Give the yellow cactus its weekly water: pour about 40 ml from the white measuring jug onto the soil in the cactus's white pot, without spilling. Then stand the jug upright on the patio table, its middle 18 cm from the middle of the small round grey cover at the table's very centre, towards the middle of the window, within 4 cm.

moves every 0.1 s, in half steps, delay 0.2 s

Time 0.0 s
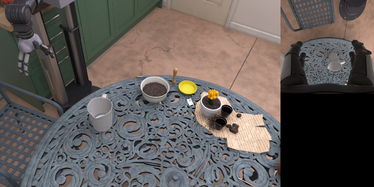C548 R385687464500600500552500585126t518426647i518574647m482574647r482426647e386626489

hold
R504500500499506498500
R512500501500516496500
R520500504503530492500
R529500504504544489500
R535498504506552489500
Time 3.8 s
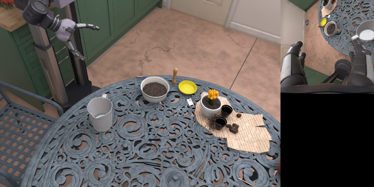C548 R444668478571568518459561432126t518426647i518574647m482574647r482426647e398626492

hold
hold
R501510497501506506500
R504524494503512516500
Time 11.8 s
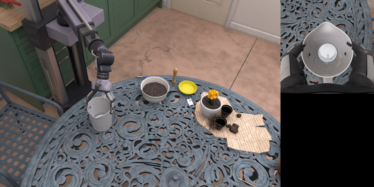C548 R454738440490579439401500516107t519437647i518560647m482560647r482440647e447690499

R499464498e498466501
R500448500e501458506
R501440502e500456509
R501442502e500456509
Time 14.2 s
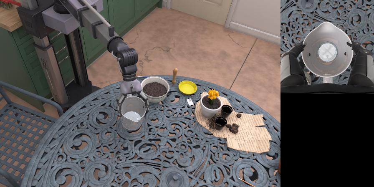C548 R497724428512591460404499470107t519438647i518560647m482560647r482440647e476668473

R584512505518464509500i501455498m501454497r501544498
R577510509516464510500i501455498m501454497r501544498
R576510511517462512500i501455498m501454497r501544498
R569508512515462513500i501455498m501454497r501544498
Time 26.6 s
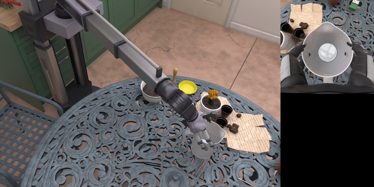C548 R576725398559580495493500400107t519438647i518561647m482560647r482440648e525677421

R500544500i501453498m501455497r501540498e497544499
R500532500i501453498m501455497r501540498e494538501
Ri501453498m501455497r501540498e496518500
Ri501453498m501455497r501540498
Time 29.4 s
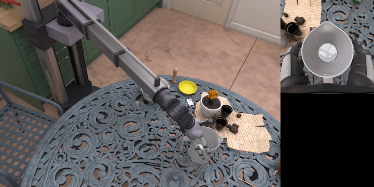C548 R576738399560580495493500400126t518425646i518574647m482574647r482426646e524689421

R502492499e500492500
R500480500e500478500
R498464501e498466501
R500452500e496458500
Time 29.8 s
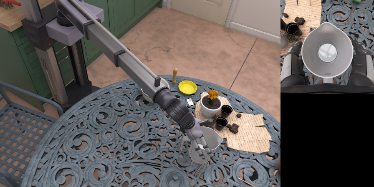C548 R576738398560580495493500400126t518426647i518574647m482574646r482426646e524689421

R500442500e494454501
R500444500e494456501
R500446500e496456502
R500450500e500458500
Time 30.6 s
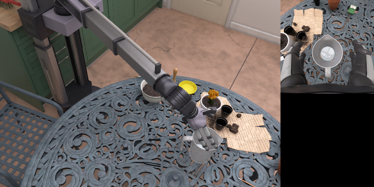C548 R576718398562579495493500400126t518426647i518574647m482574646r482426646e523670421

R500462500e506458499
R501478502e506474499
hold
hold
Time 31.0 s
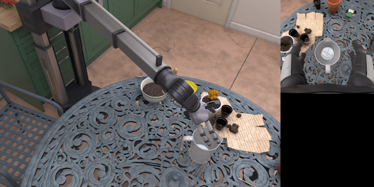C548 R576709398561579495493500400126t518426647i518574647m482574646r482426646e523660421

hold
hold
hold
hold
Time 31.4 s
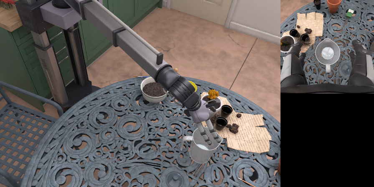C548 R576708399560580496493500400126t518426647i518574647m482574646r482426646e524659421

hold
hold
hold
hold
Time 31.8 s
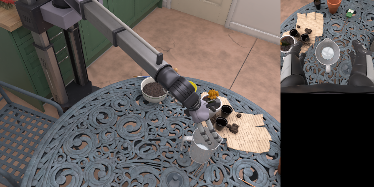C548 R576708399560580495493500400126t518426647i518574647m482574646r482426646e524659421

hold
hold
hold
hold
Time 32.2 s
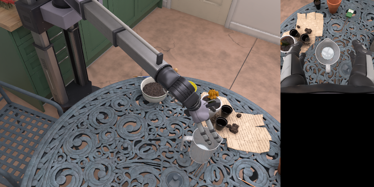C548 R576708399560580495493500400126t518426647i518574647m482574646r482426646e524659421

hold
hold
hold
hold
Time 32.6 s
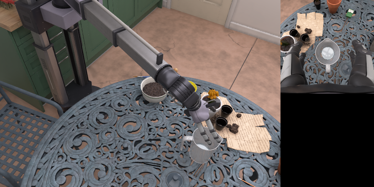C548 R576708399560580495493500400126t518426647i518574647m482574646r482426646e524659421

hold
hold
hold
hold
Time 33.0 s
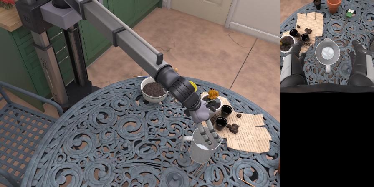C548 R576708399560580495493500400126t518426647i518574647m482574646r482426646e524659421

hold
hold
hold
hold
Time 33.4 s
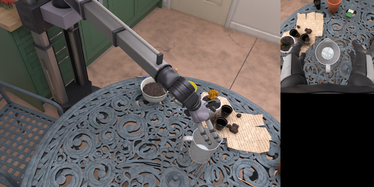C548 R576708399560580495493500400126t518426647i518574647m482574646r482426646e524659421

done
